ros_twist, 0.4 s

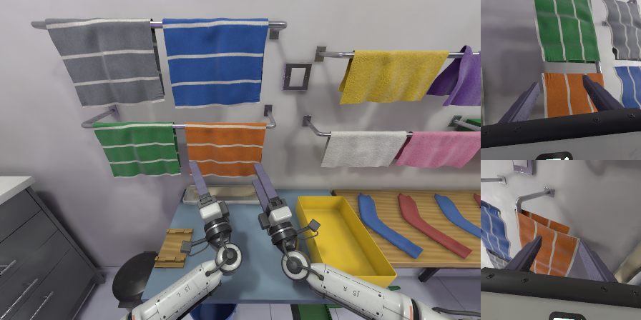R 618 -54 232, 88 30 35, 37 -1 -93, 83. L 615 135 236, 85 42 33, -37 1 93, 95. Base. Head 0 32. Camera 160 0 575, 85 0 -53, 0 -100 0

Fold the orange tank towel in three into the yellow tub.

right_twist: {linear: {x: 0.046, y: 0.016, z: 0.007}, angular: {x: 0.00, y: 0.00, z: 0.00}}
right_gripper: {position: 0.095}
left_twist: {linear: {x: 0.048, y: 0.024, z: 0.007}, angular: {x: 0.00, y: 0.00, z: 0.01}}
left_gripper: {position: 0.095}
cmd_vel: {linear: {x: 0.000, y: 0.000}, angular: {z: 0.000}}
head: {pan: 0.00, tilt: 0.00}
